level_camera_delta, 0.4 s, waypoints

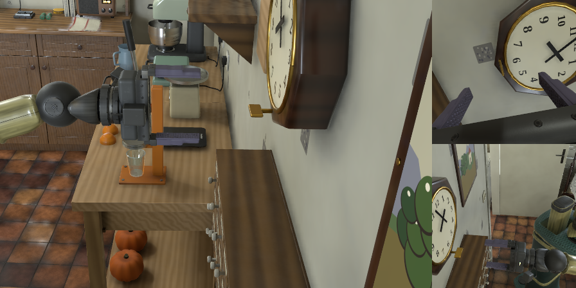R -21 379 812, 100 -1 3, -1 -100 0, 110. Camera 1937, 2 48 87, 100 -5 0

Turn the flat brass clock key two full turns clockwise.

R499500501500500500500
